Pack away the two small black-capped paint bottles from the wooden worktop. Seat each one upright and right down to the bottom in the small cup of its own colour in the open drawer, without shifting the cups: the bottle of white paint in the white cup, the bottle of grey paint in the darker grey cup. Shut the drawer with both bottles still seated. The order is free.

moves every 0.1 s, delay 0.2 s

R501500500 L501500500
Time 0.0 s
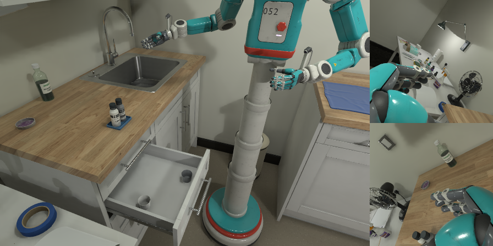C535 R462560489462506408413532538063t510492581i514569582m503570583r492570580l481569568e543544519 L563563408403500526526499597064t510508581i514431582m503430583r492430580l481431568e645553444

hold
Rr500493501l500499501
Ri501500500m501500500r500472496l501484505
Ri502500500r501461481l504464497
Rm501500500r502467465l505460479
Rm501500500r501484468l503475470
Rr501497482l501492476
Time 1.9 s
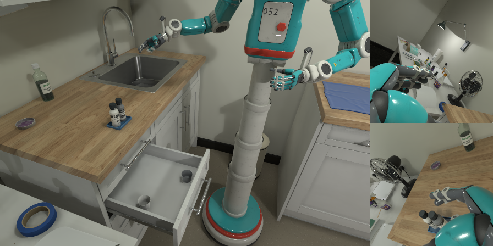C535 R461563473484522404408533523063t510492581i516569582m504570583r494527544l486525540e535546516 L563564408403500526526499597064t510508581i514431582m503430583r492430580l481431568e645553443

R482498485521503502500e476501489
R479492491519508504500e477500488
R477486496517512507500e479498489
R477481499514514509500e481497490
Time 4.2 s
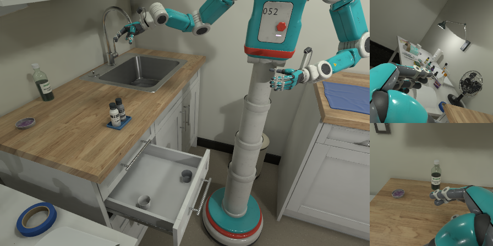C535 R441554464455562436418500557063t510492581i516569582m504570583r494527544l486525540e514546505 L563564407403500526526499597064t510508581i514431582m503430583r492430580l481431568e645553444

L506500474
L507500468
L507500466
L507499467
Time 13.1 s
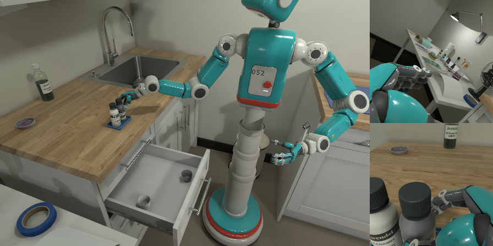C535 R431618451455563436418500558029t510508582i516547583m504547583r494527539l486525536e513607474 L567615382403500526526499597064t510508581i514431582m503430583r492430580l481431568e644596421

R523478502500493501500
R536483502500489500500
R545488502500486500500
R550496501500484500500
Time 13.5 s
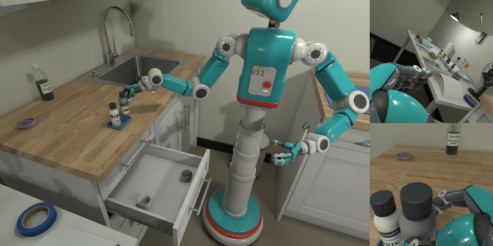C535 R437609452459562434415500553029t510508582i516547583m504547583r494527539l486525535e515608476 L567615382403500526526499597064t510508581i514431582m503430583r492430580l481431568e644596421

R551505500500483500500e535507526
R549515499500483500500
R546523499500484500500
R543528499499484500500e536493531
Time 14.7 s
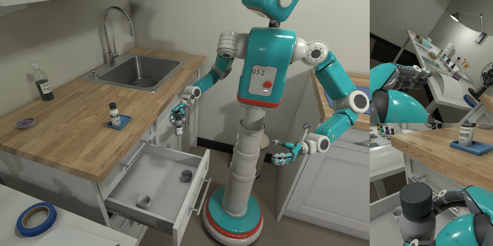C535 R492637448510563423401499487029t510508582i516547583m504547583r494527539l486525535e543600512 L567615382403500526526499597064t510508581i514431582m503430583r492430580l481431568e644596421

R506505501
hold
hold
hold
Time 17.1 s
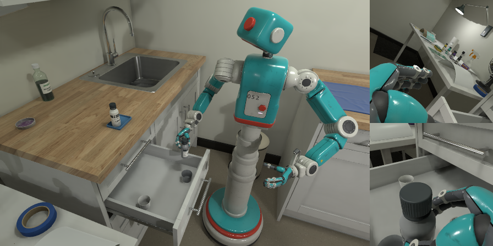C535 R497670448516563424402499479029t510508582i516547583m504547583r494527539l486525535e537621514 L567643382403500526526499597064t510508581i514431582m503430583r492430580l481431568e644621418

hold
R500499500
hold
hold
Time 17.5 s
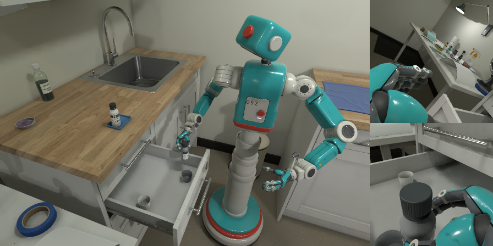C535 R497673448516563424402499479029t510508582i516547583m504547583r494527539l486525535e537626515 L567646382403500526526499597064t510508581i514431582m503430583r492430580l481431568e645625418

R500501499
R502504491
R504507480501500500500
R505510470
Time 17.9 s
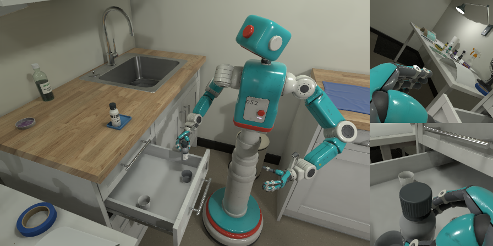C535 R497674446516563424402499479029t510508582i516547583m504547583r494527539l486525535e538628513 L567646382403500526526499597064t510508581i514431582m503430583r492430580l481431568e645625418

R506514467501500499500
R505521476
R503526487
R501526496
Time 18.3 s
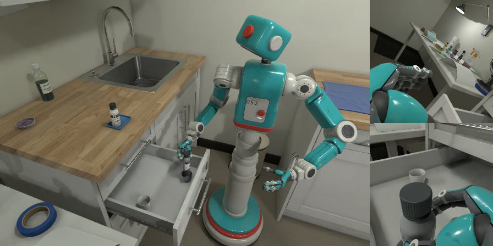C535 R499679434516564425402500479029t510508582i516547583m504547583r494527539l486525535e543636504 L567646382403500526526499597064t510508581i514431582m503430583r492430580l481431568e645625418

R500523500 L500499501
R500518501
R500513501
R499507502
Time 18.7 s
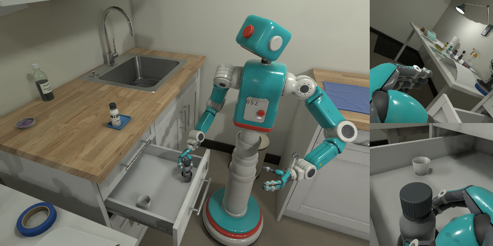C535 R500689432516564425402500479029t510508582i516547583m504547583r494527539l486525535e538639499 L567646382403500526526499597064t510508581i514431582m503430583r492430580l481431568e645625418

hold
hold
hold
Rt499505499i500497499m500498499
Rt499500500i500499500m500500501
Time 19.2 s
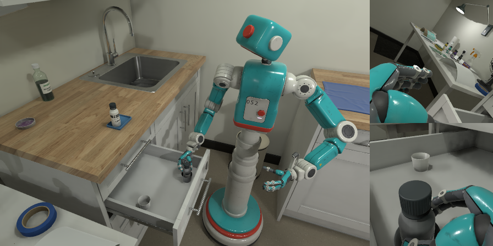C535 R499692432516564424402500479029t511508582i516547583m504547583r494527539l486525535e535640498 L567646382403500526526499597064t510508581i514431582m503430583r492430580l481431568e645625418

Rt500498500i500502500m500502500
Rt500496500i500505500m500504500
Rt500492500i500513499m500511500r500500501l500500501
Rt499494500i500510499r500500503
Rt499500500l500500503
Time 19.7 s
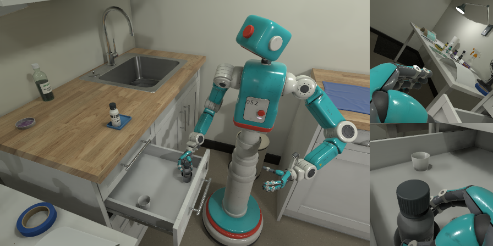C535 R499692432516564425402500479033t511506582i516550583m505549583r494527539l486525535e535640498 L567646382403500526526499597064t510508581i514431582m503430583r492430580l481431568e645625418

Ri499501500r500500503
hold
Ri500499500
Rl500500501
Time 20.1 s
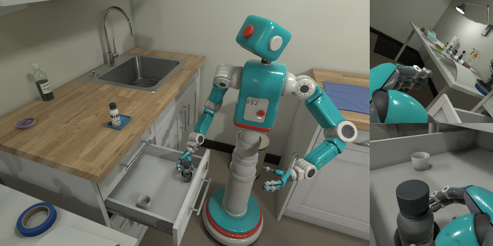C535 R499692432516564425402500479046t510503582i516559583m505558583r494527542l486525538e536640498 L567646382403500526526499597064t510508581i514431582m503430583r492430580l481431568e645625418

Rr500500501
hold
R500494502t500494500i500507500m500506500
R500483505
R499472509i500505500
R498463511500499501500
R492459507500501501500
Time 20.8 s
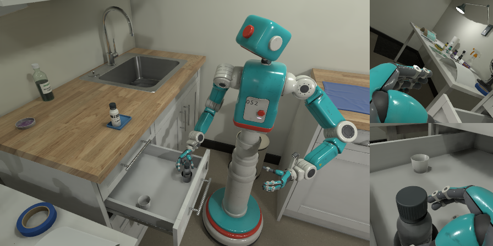C535 R499689433516564425402501479055t510499582i516564583m505563583r494527544l486525539e538639499 L567646382403500526526499597064t510508581i514431582m503430583r492430580l481431568e645625418

R483458499499506500500
R475459492498509500500
R471460489498511500500e494512481
R469460488499512500500e480509485
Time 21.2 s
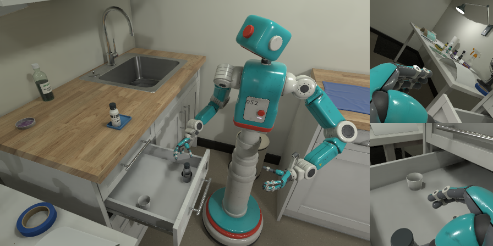C535 R495672435513564424402500482058t510497582i516565583m505564583r494527544l486525539e545637502 L567646382403500526526499597064t510508581i514431582m503430583r492430580l481431568e645625418

R468459488499512501500e471506486
R469457489498511501500e465504486
R471456490498511500500e465503482
R472455492499511500500e466502476
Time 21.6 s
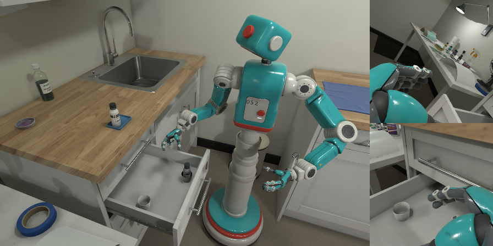C535 R482655430500563422400499499058t510497582i516565583m505564583r494527544l486525539e538641495 L567646382403500526526499597064t510508581i514431582m503430583r492430580l481431568e645625418

R473455494499511501500e466498473
R473456499499511501500e465494476
R471457507499512500500e465489481
R469462516498512500500
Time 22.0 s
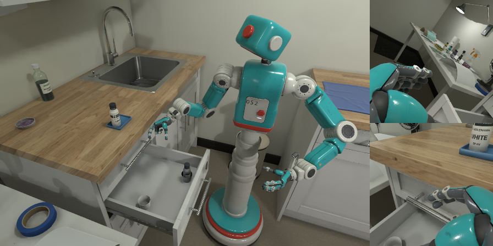C535 R468634426486561422401499517058t510497582i516565583m505564583r494527544l486525539e519641484 L567646382403500526526499597064t510508581i514431582m503430583r492430580l481431568e645625418

R468468525498512500500
R468474531499512501500
R467478535499512501500
R468480536499511500500
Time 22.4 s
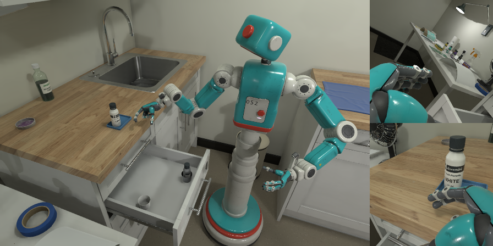C535 R454618434472559424406500534058t510497582i516565583m505564583r494527544l486525539e508635481 L567646382403500526526499597064t510508581i514431582m503430583r492430580l481431568e645625418

R469481535499511500500
R474483530499510501500
R480487523499507501500
R488492515499504501500
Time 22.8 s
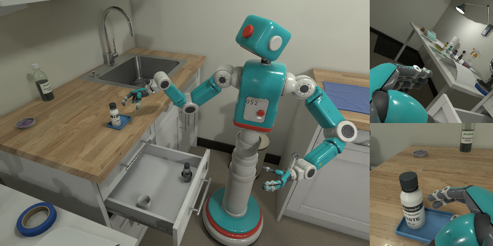C535 R442611447461558428412500547058t510497582i516565583m505564583r494527544l486525539e503630482 L567646382403500526526499597064t510508581i514431582m503430583r492430580l481431568e645625418

R496496507
R501499502500501500500
hold
hold
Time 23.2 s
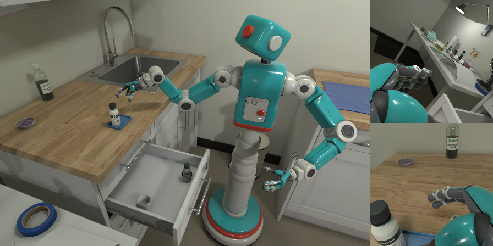C535 R435608454456557431415500553058t510497582i516565583m505564583r494527544l486525539e500627483 L567646382403500526526499597064t510508581i514431582m503430583r492430580l481431568e645625418

hold
hold
hold
R502499501
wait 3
R497504494t500504500i500495500m500496500
R493510488e498499498
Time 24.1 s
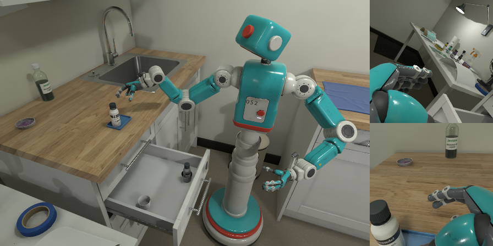C535 R436608454456557431416500554058t510497582i516565583m505564583r494527544l486525539e500627483 L567646382403500526526499597064t510508581i514431582m503430583r492430580l481431568e645625418

R490514483t499502500i500499500m499500500
R488515481t500507500i500497500m500497499r499500499l500501499
R490513482t499500500i500499500m500500499r499500500l500501500
R492510487t500505500i500496500m500497500
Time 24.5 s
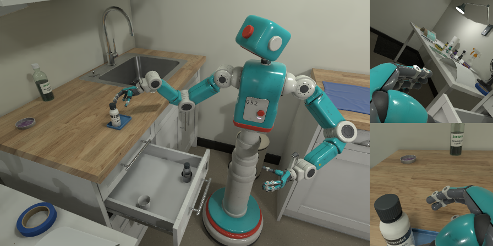C535 R432612448456557431416500554051t510501582i516561583m504562583r494527544l486525539e500627482 L567646382403500526526499597064t510508581i514431582m503430583r492430580l481431568e645625418

R494507490t500498500i500501500m500500501l500500501
R496506492i500501500
R499503496i500501500
hold
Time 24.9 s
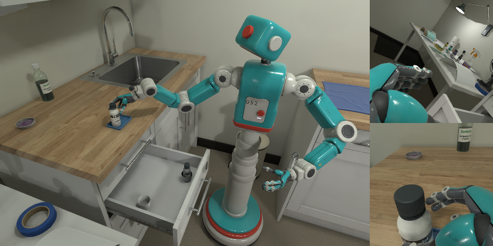C535 R428617442456557431416500554046t510503583i516559583m504560583r493527544l486526539e499627478 L567646382403500526526499597064t510508581i514431582m503430583r492430580l481431568e645625418

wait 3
Rt500503500i500495500m500495500
hold
Ri500495500m500495500
Rt500503500i500495500m500495500
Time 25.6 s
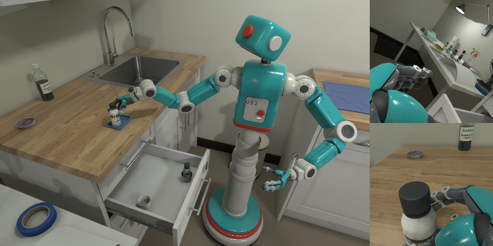C535 R428618442456557431416500554047t510502583i516559583m504559583r493527544l486526540e499627478 L567646382403500526526499597064t510508581i514431582m503430583r492430580l481431568e645625418

Ri500495500m500494500
Rt500503500i500495500m500494500
Rt500503500i500495500m500494500
Rt500503500i500495500m500494500
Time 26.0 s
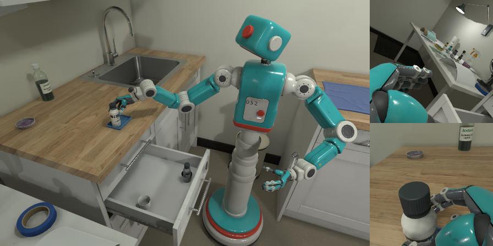C535 R428618442456557431416500554036t510506583i516552583m504552583r493527544l486526540e499627478 L567646382403500526526499597064t510508581i514431582m503430583r492430580l481431568e645625418

Rt500498500i500495500m500497500
Rt500502500i500499500m500497499
Rt500510499i499498499m500496498r500500498l500500499
Rt501512499i499498499l501500498
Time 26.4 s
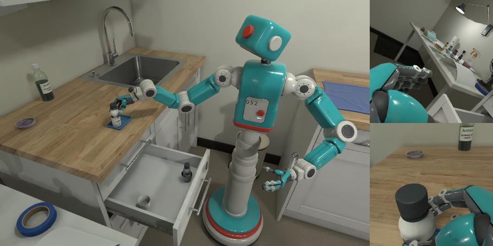C535 R428618442456557431416500554031t510506583i516547583m504547584r493527544l486526540e499627478 L567646382403500526526499597064t510508581i514431582m503430583r492430580l481431568e645625418

Ri499496499m500496498
Ri500495499m500494498r500500498l501500498
Rt500510499
Rr500500498l500500498
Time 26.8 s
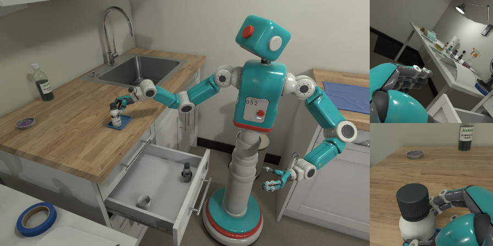C535 R428618442456557431416500554030t510508582i515547583m504547583r493527542l486526538e499627478 L567646382403500526526499597064t510508581i514431582m503430583r492430580l481431568e645625418

hold
R502493501
R503482502
R509474496r500501499l500501499
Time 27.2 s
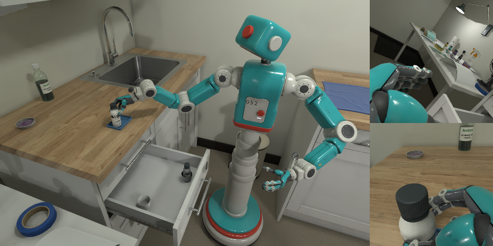C535 R428617442456557431416500554029t510508582i516547583m505547583r493526540l486526536e499627478 L567646382403500526526499597064t510508581i514431582m503430583r492430580l481431568e645625418

R520474486500499500500
R530478477500498500500
R537484471500498500500e499499491
R540495468499497500500e502503490
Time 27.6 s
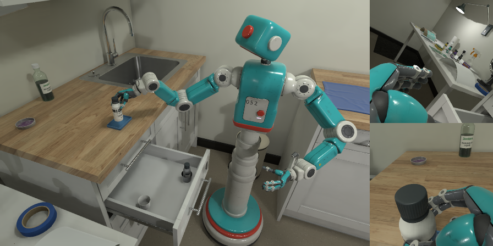C535 R433608438456557431415500553029t510508582i516547583m505547583r493527539l486527535e496624476 L567646382403500526526499597064t510508581i514431582m503430583r492430580l481431568e645625418

R540508468499497500500
R537522471500497500500t502510499m499494499r500501499
R532532475500497500500
R525541480500496500500
